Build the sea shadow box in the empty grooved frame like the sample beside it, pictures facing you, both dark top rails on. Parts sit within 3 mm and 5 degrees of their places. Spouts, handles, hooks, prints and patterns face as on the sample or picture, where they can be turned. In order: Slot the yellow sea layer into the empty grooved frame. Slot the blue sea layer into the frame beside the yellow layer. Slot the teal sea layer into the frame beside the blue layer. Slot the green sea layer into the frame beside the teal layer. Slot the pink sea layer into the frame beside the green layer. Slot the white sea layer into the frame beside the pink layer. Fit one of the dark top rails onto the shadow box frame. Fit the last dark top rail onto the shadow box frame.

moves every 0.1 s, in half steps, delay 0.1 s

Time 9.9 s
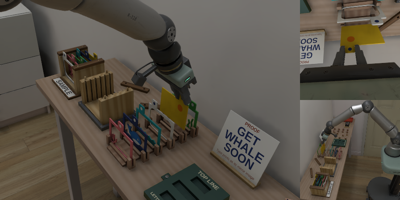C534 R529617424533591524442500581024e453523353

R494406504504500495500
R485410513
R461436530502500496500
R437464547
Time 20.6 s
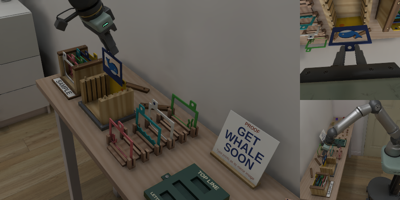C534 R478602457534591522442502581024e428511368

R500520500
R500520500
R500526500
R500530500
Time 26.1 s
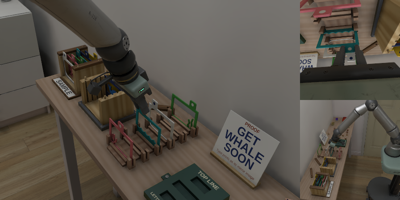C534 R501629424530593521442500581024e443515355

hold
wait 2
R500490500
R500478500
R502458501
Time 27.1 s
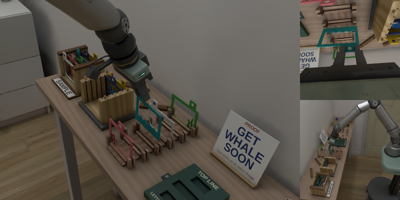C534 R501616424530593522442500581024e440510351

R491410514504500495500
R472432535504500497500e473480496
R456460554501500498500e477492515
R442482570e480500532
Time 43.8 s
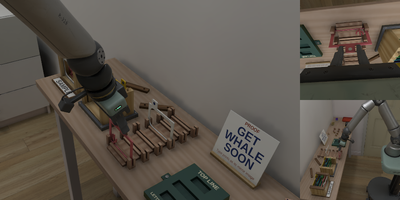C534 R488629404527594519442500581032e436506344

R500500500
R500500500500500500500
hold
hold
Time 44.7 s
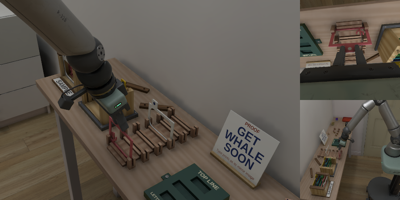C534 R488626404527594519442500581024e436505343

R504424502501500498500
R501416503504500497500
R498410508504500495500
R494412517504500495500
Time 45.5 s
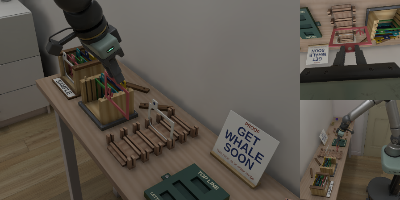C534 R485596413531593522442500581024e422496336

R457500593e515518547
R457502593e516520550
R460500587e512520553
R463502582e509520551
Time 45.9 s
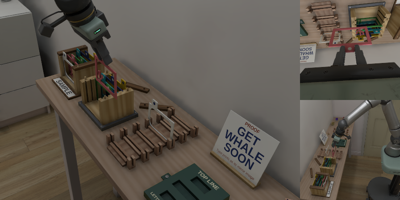C534 R475595433531593522442500581024e425500347

R469506565e506520543
R477512547e506518534
R487516527
R495518511
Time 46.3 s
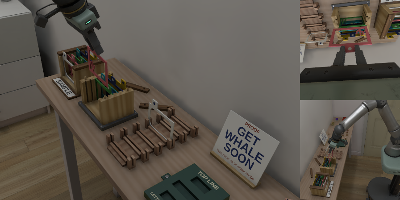C534 R469597448531593522442500581024e427505356

R499512502
R500506500
hold
R500502500
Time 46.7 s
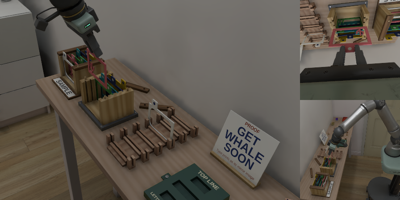C534 R468599449531593522442500581024e427506358

hold
hold
R500506500499500497500
R500516500
R500524500497500496500
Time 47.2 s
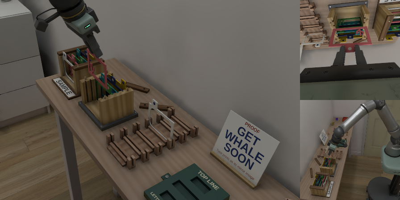C534 R468600449532592522442501581024e427506359

R500526500
R497524501
R500520500
R500520500
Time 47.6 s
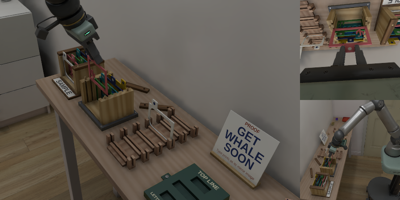C534 R468605450533592521442503581024e427507361

R500524500
R500528500
R500532500
R500536500
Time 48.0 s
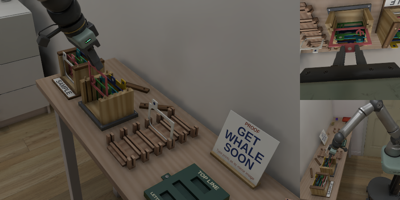C534 R468610450533592521442503581024e428509363

R500540500
R500544500
R500546500
R501538498e509516513
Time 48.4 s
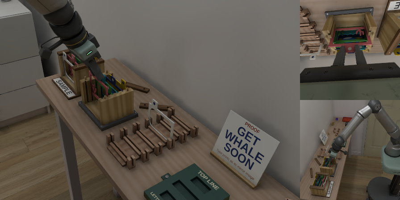C534 R468619450533592521442503581024e429512367

R498526499e508512511
R500516500e504506506
R500508500500500500510e500504504
R500504500500500500509e501502503
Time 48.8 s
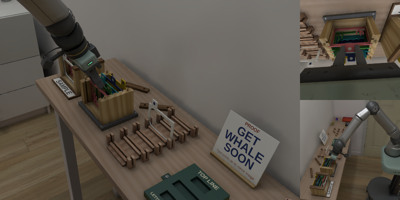C534 R468626449533592521442503581024e431514370

Re502500501
hold
hold
hold
R500490500
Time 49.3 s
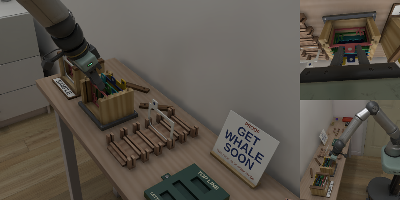C534 R468626450533592521442503581033e431514370

R503478499
R506462496
R514452494
R537464483
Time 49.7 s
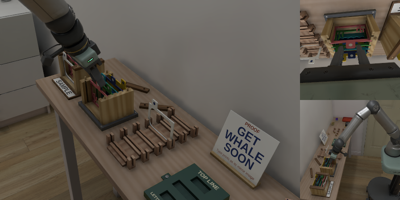C534 R468622449533592521442503581033e430513367

R560482472
R577494464502500501500
R585498461
R589500459502500501500e547516463
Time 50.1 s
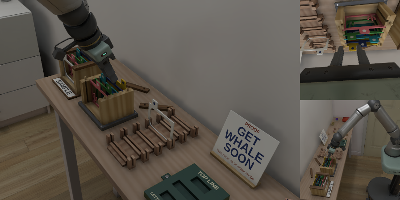C534 R480616444533592521442502581033e435511361

R589500459
R584502460
R574500467502500501500
R560506472
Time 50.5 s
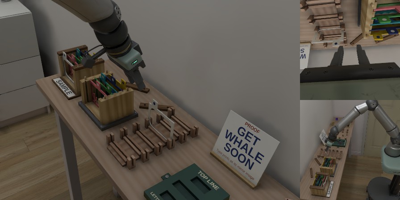C534 R499616435532592522442501581033e444515354

R546510478
R525514490
R511514496500500500500
R503512499
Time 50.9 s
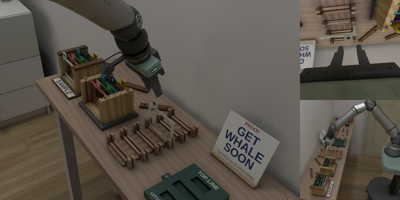C534 R509618430532592522442500581033e449519351

R500508500
hold
hold
hold
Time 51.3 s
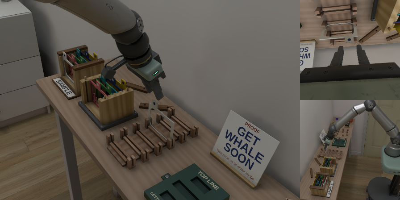C534 R510620430532592522442500581033e450519351

R500508500
R503518499
R503528499
R500530500
R497526501
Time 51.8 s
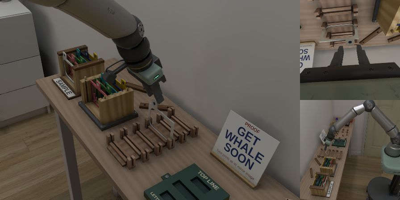C534 R510624430532592522442500581033e451521352

R498520499
R500512500
R500506500
hold
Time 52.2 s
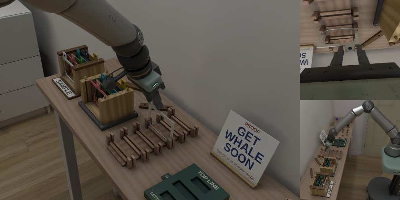C534 R510628430532592522442500581033e452522354

hold
R500500500500500500483
hold
hold
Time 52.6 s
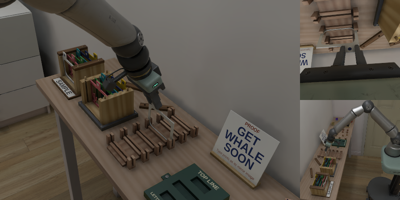C534 R510628430532592522442500581023e452523354

hold
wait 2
R500490500
R502476501
R502454501
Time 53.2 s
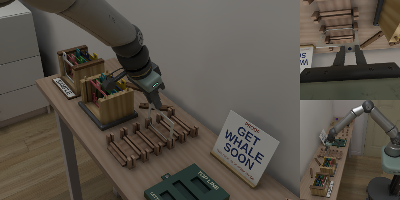C534 R510628430532592522442500581024e451522354

R502436501500500500490e492480476
R502420501501500498500
R501408503504500497500
R490406506504500495500
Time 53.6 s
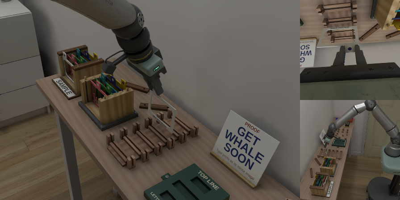C534 R511614430532592523442500581023e449518349

R477412511503500495500
R448440526502500496500
R421470539
R408490542
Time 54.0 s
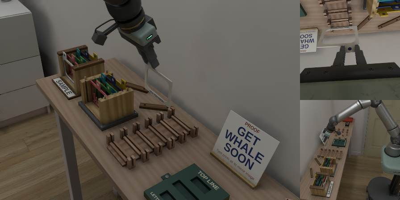C534 R504596433535590525442500581023e440509347

R404498542e461482521
R403500544e465486523
R402502546e464490525
R403502544e465492525
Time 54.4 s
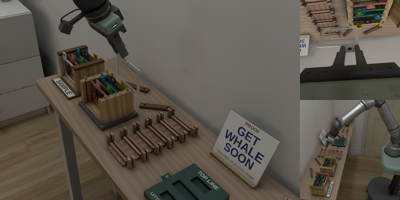C534 R484595442535590525442500581023e431505352

R412502540
R428504534
R445510527
R466516515
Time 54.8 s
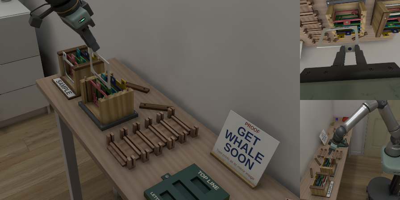C534 R464595451535590525442500581023e424504357

R484518506
R496514503
R500508500
R500504500
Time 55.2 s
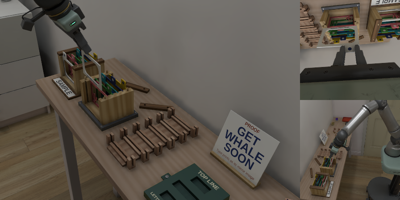C534 R460599453535590525442500581023e423504360

hold
hold
hold
R500508500
R500516500499502497500
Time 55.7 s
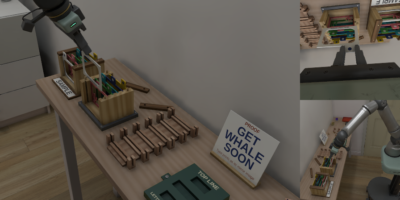C534 R460599454535590525442500581023e423505360

R500524500497502496500
R500526500
R501524498498500499500
R500520500
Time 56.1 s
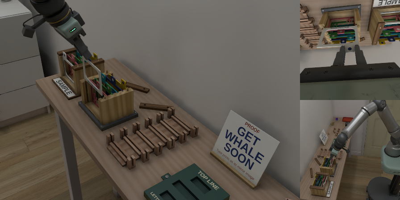C534 R460604453537590524443502582023e423506363

R499522502
R500526500
R500528500
R500530500
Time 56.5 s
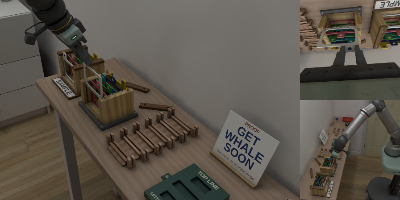C534 R460609453537590523442503582023e424507365

R500536500
R500540500
R500544500e512518517
R500544500
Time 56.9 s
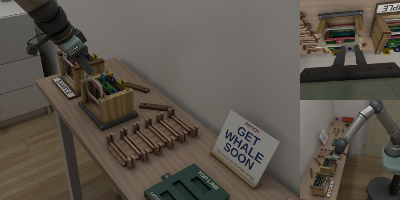C534 R460617454537590523442503582023e425510368

R500538500
R498526499
R500516500
R502508501500500500510
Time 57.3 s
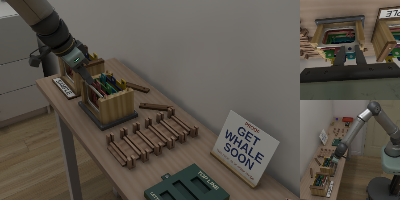C534 R460625453537590523442503582023e426513372

R500504500500500500509
hold
hold
hold
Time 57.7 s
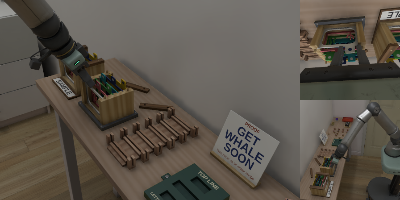C534 R460626453537590523442503582032e426514373

hold
R500488500
R502476501
R508458502500502500500
R520450501499508502503
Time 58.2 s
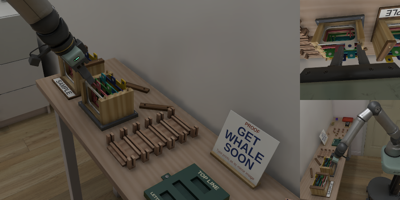C534 R460623454537590523443503582032e426513371

R544462501497518507500
R570484503495528511500
R590498506497536512500
R598500505496540513500
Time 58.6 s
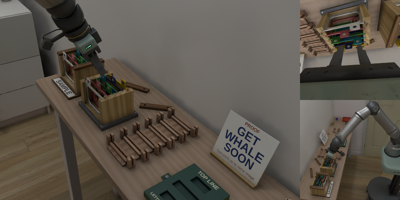C534 R472616454535592515457502590035e430514370

R601502507496540513500e558564523
R601504507497540514500
R601502507500540513500
R598500508500540513500
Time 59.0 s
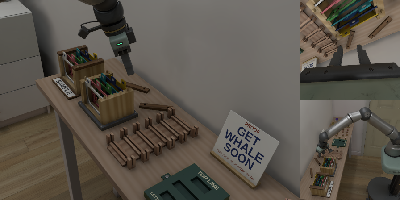C534 R494616455527596503486501599035e442528375

R590502508501536512500
R576510508502532510500
R553532506504522506500
R530560503503512504500
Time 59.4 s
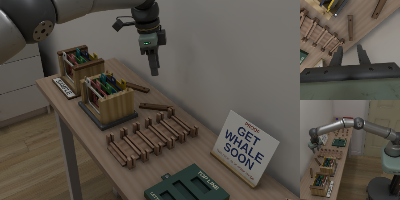C534 R512618457518598497512501599035e450548383

R515574501
R505580503
R500572500
R500560500
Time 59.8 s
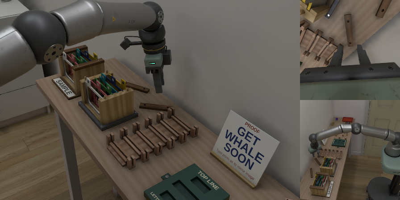C534 R514635457516599497515500599035e452560386

R500542500
R500526500
R500514500
R502508501
